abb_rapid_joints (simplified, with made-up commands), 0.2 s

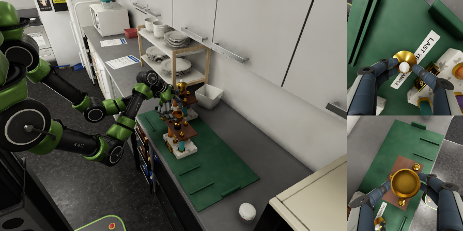R joints -34 29 96 -27 -83 168, 627 4 1228, 23 -44 -87, -88 -47 1, 51, tips 0 -35 145, 12 34 147, -12 34 147. L joints -1 24 78 -19 -66 -149, 675 248 1045, 0 -1 -100, 89 46 0, 30, tips 0 24 145, 12 -23 146, -12 -22 146. Torso joints 827. Base. Camera 241 -701 1856, 36 70 -62, 89 -46 -1
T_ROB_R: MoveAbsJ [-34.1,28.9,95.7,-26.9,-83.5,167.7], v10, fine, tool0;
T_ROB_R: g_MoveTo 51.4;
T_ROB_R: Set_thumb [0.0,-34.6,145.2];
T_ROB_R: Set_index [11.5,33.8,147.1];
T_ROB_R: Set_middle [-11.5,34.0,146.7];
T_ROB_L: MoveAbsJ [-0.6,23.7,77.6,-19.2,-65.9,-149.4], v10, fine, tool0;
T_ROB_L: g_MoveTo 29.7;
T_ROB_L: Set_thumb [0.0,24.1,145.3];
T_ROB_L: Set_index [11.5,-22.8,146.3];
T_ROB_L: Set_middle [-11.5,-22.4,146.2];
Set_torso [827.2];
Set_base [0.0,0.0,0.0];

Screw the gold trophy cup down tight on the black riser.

T_ROB_R: MoveAbsJ [-34.1,28.9,96.0,-26.6,-83.3,167.2], v10, fine, tool0;
T_ROB_R: g_MoveTo 36.7;
T_ROB_R: Set_thumb [0.0,-28.4,144.1];
T_ROB_R: Set_index [11.5,28.2,146.0];
T_ROB_R: Set_middle [-11.5,28.2,145.6];
T_ROB_L: g_MoveTo 30.3;
T_ROB_L: Set_thumb [0.0,24.4,145.3];
T_ROB_L: Set_index [11.5,-23.2,146.4];
T_ROB_L: Set_middle [-11.5,-22.8,146.2];
Set_base [-0.1,0.1,0.0];
